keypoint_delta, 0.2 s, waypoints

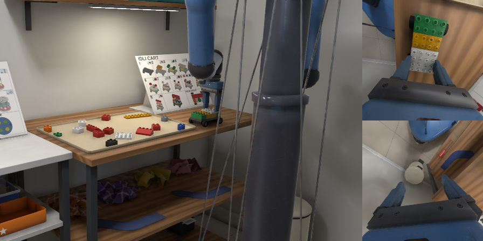R 457 373 1887, 0 100 0, -100 0 -1, 94. L 155 418 1904, 0 100 0, -70 0 72, 57. Base. Camera 487, 1 25 97, 100 -4 0

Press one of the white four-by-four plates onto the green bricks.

R500500500 L500500500489500511510501490 B500500500
